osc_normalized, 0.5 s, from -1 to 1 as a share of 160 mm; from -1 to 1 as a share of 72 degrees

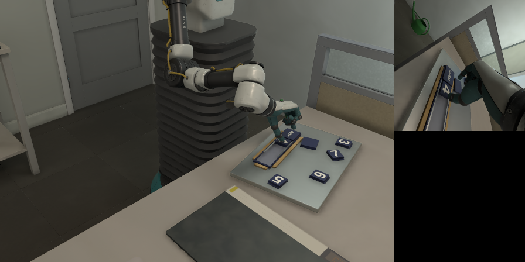R 518 -193 811, 38 26 -89, -8 96 25, 31, tips 22 14 125, 15 76 126, 7 44 74, -10 40 66, -22 39 59. Base. Camera 1008 -1117 1419, -59 62 -52, 72 69 0

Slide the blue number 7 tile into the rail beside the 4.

[0.350, 0.110, 0.008, -0.078, 0.028, -0.226, 0.42, -0.021, 0.011, 0.000, 0.000, 0.000, 0.000, 0.000, 0.000, 0.000, 0.000, 0.000, 0.000, 0.000, 0.000, 0.000, 0.000, 0.000, 0.000]
